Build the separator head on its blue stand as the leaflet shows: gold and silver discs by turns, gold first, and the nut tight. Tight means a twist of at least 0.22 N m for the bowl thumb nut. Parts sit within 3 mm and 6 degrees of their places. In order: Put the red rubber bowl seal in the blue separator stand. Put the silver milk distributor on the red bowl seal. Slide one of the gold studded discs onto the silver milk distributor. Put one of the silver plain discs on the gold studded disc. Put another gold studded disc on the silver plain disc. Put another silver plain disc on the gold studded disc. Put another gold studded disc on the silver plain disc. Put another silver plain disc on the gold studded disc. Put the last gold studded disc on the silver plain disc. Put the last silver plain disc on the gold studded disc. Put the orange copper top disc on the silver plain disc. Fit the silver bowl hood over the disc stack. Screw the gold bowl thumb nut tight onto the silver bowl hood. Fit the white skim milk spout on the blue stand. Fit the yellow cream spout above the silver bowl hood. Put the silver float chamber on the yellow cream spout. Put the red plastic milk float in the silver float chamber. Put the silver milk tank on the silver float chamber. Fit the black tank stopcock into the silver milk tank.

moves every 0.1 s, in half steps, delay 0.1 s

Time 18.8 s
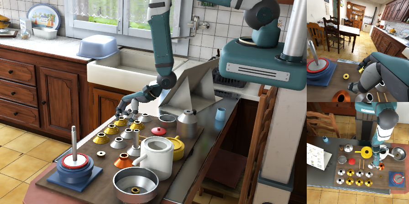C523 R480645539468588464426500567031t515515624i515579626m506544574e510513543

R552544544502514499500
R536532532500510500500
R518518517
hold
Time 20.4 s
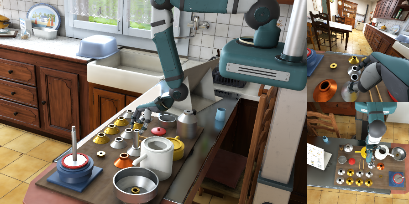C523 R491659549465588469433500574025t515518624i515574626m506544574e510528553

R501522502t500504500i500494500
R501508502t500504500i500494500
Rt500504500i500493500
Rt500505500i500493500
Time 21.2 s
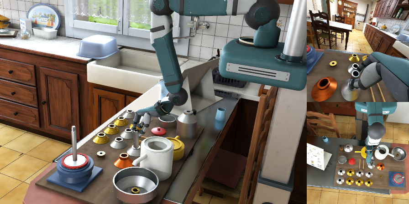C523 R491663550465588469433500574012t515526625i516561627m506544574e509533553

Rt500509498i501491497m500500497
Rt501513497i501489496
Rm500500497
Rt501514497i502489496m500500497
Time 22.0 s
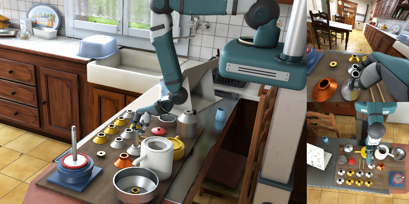C523 R491661549465588469433500574010t515527624i516560626m506544569e509532553

R471424476500492500500
R459410465500488500500
R450406457500486500500m500500497
R445406453500486500500
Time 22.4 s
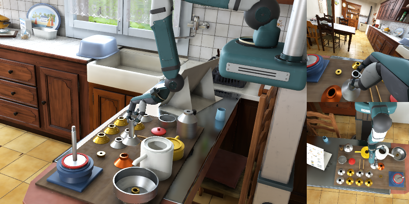C523 R484645544467588467428500570010t515527624i516560626m506544566e510517548

R441408450499486498500
R441410448500486500500t502512497m500501498
R440412446500486500500
R438416445500486500500
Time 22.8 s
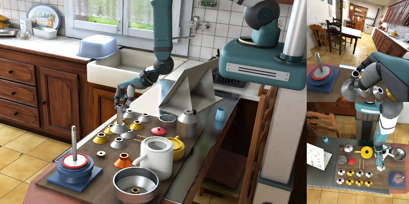C523 R473627535471588463422500562010t515527624i516560626m506545563e515496539

R433422442500486500500
R429432437500486500500
R423442433500486500500
R417454428500486500500
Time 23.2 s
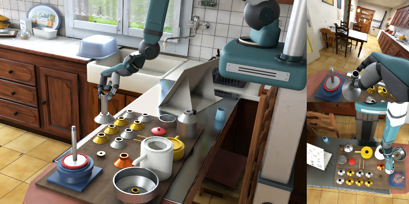C523 R459612523475588461416500554011t515527624i516560626m506545563e522484531

R417468426500486500500
R417484428500486500500
R429498437501490502500
R446506452499492503500
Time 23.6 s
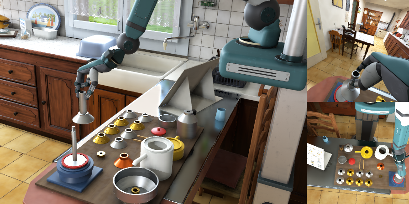C523 R442607508480589459411501545011t515527624i516560626m506545563e522484524

R467508471
Rt503512497
R499500498500500500500
hold
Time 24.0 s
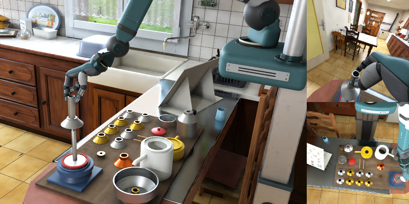C523 R436608503480588458410500543011t515527624i516560626m506545563e519488521

hold
R503518501
R503538501
R503558501
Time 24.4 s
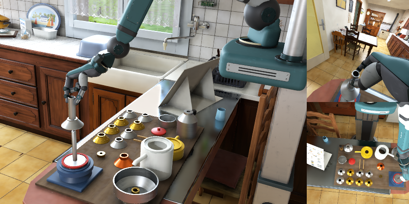C523 R437611503480588458410500543011t516527624i516560626m506545563e519489521

R500568500
R500576500
R502578499
R503578501
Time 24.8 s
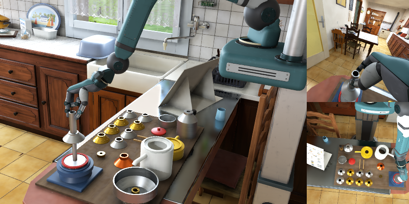C523 R437625503480588458410500543011t516527624i516560626m506545563e513499520

R501576502
R501568502
R501560502
R501544502
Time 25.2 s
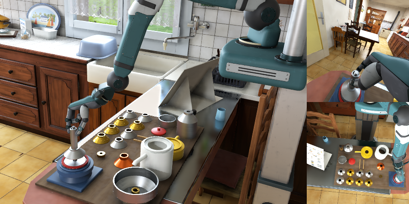C523 R437642503480588458410500543011t516527624i516560626m506545563e508516520

R501528502
R501512502
hold
hold
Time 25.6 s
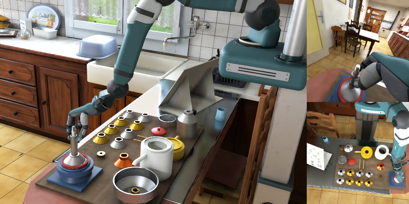C523 R437646503480588458410500543011t516527624i516560626m506545563e508519520

Rt501509498i501491497
Rt500503499i500497499
Rt500499500i500501500
Rt500497500i500503500
Rt500495500i500505500
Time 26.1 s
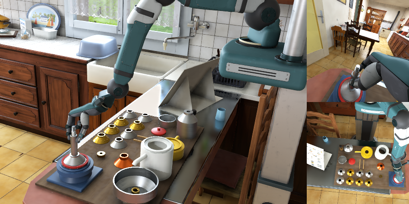C523 R437645503480588458410500543013t516525624i516561626m506545563e508519520

Rt500494500i500510500m500499505
Rt500497500i500508500m500499504
Rt500501500i500505500m500499508
Rm500500506
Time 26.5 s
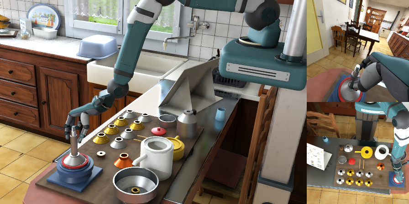C523 R437645503480588458410500543022t516521624i516570626m506544566e508519520

Rm500500506
Rm500499503
Rt499501500m500500502
Rm500500502
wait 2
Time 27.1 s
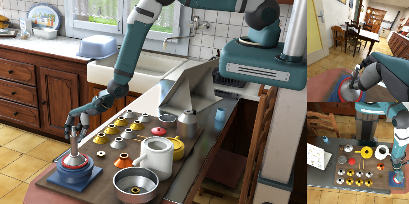C523 R437645503480588458410500543019t515523624i516571626m507544574e508519520

hold
R499500498
hold
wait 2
R500482500t500488500i499511500
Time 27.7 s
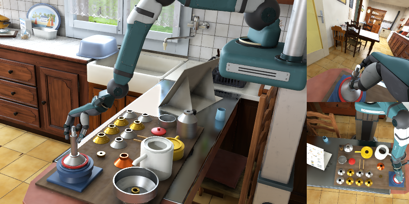C523 R436646503480588458410500543019t515523624i516571626m507544574e508519520

R500462500
R500434500
R503420503
R506424517500502500500
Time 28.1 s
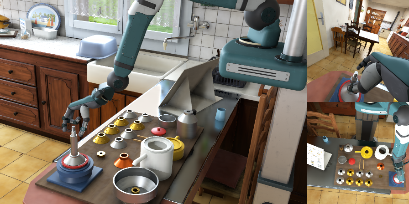C523 R436636503480588458410500543035t515513624i515581626m506544574e509513520

R509446535500506500500
R514480563500512500500
R517508585499516498500
R521532596499518498500
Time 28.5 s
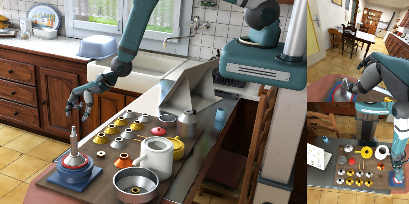C523 R439628512477588459412500548036t515512624i515582626m506544574e512502524

R522542598500518500500
R524550597500518500500
R523554596500518500500
R521558594500518500500
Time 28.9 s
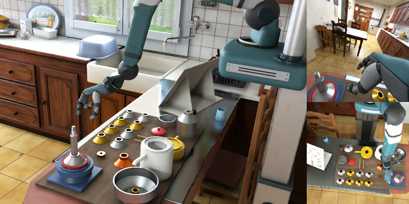C523 R443638534472588462420500560036t515512624i515582626m506544574e510509536

R521562594500518500500
R520564592500518500500
R521568588500518500500
R519570584501516502500
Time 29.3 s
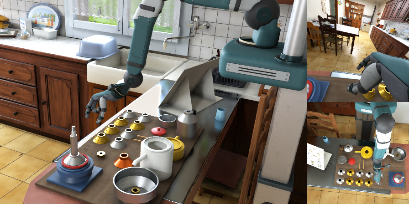C523 R447649550468588465427501569036t515512624i515582626m506544574e509518544

R519574582503516501500
R519576576502514499500
R516574566500512500500
R512560551500510500500
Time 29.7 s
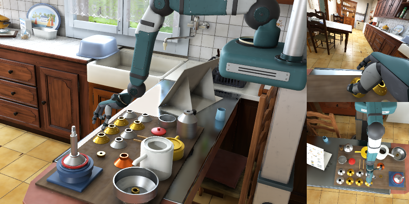C523 R450664565465588469435501576036t515512624i515582626m506544574e510532554

R509542535501506502500
R506522519
R503508509500502500500
hold
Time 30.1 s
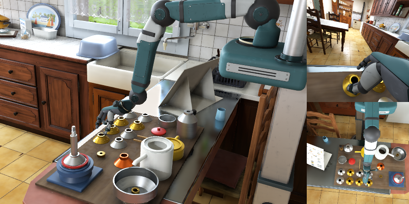C523 R451672571463588471438500579036t515512624i515582626m506544574e511542558

hold
R501512502t500506500i500495500
R503526501
R503534501t500506500
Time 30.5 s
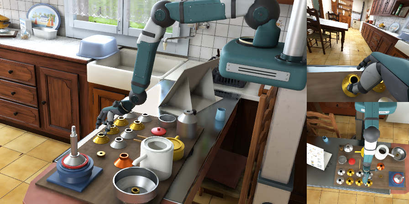C523 R451674571463588471438500579033t515514624i515580626m506544574e512543558

R500530500t500504500i500494500
R500518500t500504500i500493500
hold
R501500502t500504500i500493500
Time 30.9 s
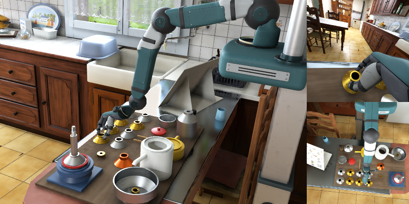C523 R451679571463588471438500579024t515519624i515572626m507544574e512549558

Rt500504500i500493500
Rt500504500i500498500
Rt500503499i501495498m500500499
Rt500506499i501492498m500500497
hold
Rt500507499m500500497
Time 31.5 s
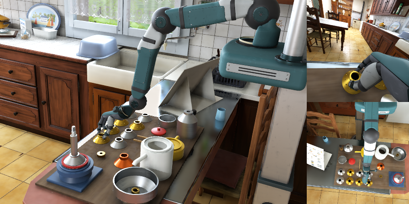C523 R451679571463588471439500579020t515521624i515568625m507544573e512549558

Rt500506499i500495499m500500497
Rm500500497
Rm500500497
R500500500i501494499m500500497
R499492498t500507499i501493499m500500497
R499478496i501494499
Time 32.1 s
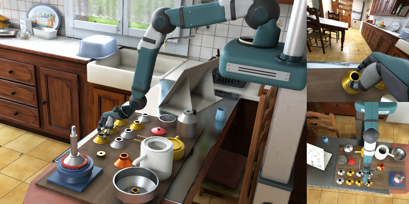C523 R451678571463588471438500579019t515521624i515568626m507544568e512549558

R496456487500496500500t501505499i501495499
R493436473500494500500
R490418457500492500500m500500501
R488408443500488500500t500506499i500494498
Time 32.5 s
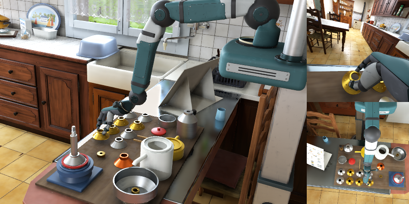C523 R451669568464588470436500577019t515521624i515567626m507544566e510536556

R484406434500486500500t500508499i500493498m500500499
R483408428500486500500t501509499i501492498m500501498
R482412426500486500500t501510498i501491498
R481412422500484500500t501511498i501490498m500501498
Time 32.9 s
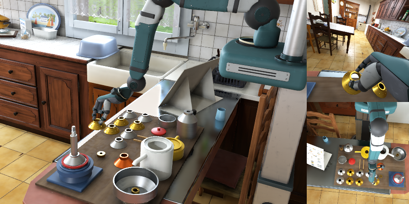C523 R448652557466588468431500572019t515522624i515567625m507544565e509522550

R481416418499484498500
R481420416499484498500i502489497
R479428410500482500500m500500499
R479436404500482500500
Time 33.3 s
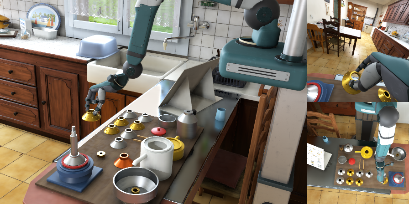C523 R445635541470588464423500564019t515522624i515567626m507545564e511506540

R478450396498482501500
R477462392498480501500
R476480390500480500500
R476492396499480498500
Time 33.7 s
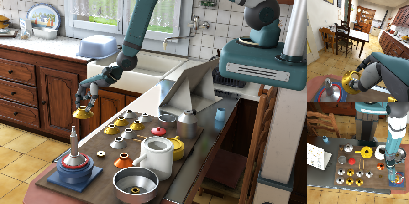C523 R441624521475588460415500553019t515522624i515567625m507545563e514498529

R481504416500484500500
R487506441500490500500
R496506470
Rt501507499i501493499
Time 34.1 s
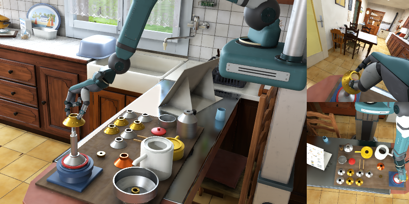C523 R437624504480589458410500543019t515522624i515567625m507545563e513500521

R501500497t501504499i500496499m500500501
Rm500499502
Rm500499503
R500500500500500500500
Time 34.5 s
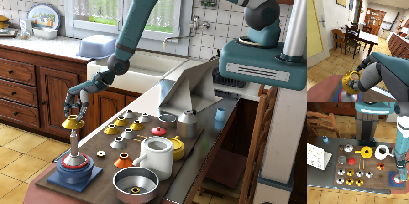C523 R437624503480588458410500543019t516522624i515567625m507545564e513500520

R498508501
R494522502
R492542503
R496560501
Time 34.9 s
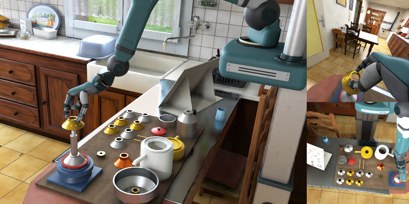C523 R436626503480588458410500543019t516522624i515568625m507544566e512502520

R499572503
R501576502t500506499i501495499m500500501
R501576502
R503576501t500507499i501493499
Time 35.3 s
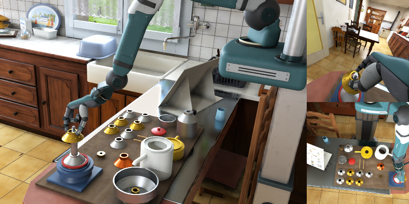C523 R436640503481588458410501543019t516522624i515568625m507544566e509514520

R501574502t499507499i500496499m500500499
R499564503t499508499i500495499
R499550503
R499534504i501495499m500501499
